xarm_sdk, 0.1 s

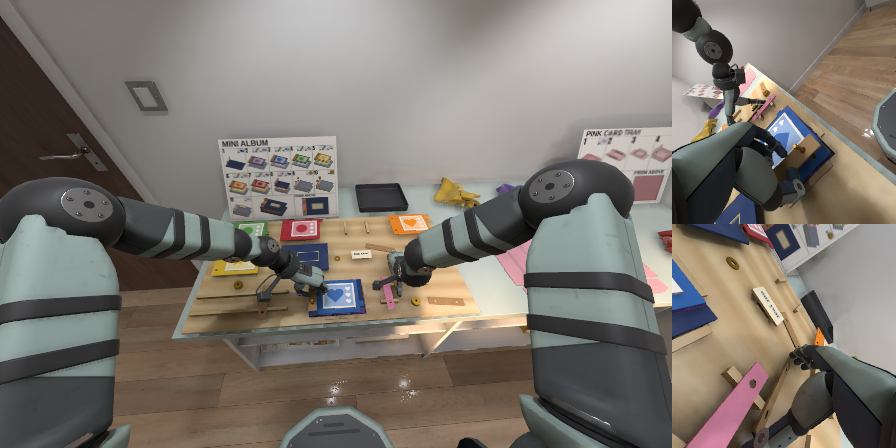R 499 -207 16, 0 -13 -99, 100 -2 0, 81, tips 13 -23 96, 18 101 97, 3 102 99, -11 102 95. L 435 40 44, -6 -1 -100, -2 100 -1, 10, tips 15 -23 91, 15 -53 92, 5 -38 52, -8 -35 47. Base. Camera 136 -5 616, 70 -4 -71, -6 -100 0
right.set_servo_cartesian([499.3, -207.0, 16.1, 179.8, 7.3, 88.5])
right.set_gripper_position(850)
right.move_thumb(13.2, -23.0, 96.2)
right.move_index(17.9, 100.9, 96.7)
right.move_middle(2.8, 101.7, 98.5)
right.move_ring(-10.7, 102.0, 94.5)
left.set_servo_cartesian([435.2, 40.1, 44.3, -179.6, -3.3, -179.1])
left.set_gripper_position(103)
left.move_thumb(14.6, -23.1, 91.0)
left.move_index(14.6, -52.9, 92.2)
left.move_middle(5.4, -37.8, 52.4)
left.move_ring(-8.1, -35.5, 47.0)
base.move(0.0, 0.0, 0.0)

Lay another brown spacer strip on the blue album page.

right.set_servo_cartesian([499.3, -207.1, 16.2, 179.8, 7.3, 88.5])
right.move_thumb(13.2, -23.1, 96.1)
right.move_index(17.8, 100.9, 96.6)
right.move_middle(2.9, 100.9, 99.2)
right.move_ring(-10.7, 101.5, 95.1)
left.set_servo_cartesian([435.2, 40.0, 26.7, -179.5, -3.2, -179.1])
left.set_gripper_position(0)
left.move_thumb(14.9, -27.5, 89.0)
left.move_index(15.7, -47.3, 89.8)
left.move_middle(5.4, -37.9, 52.3)
left.move_ring(-8.1, -35.5, 46.9)
base.move(-0.1, 0.1, 0.0)
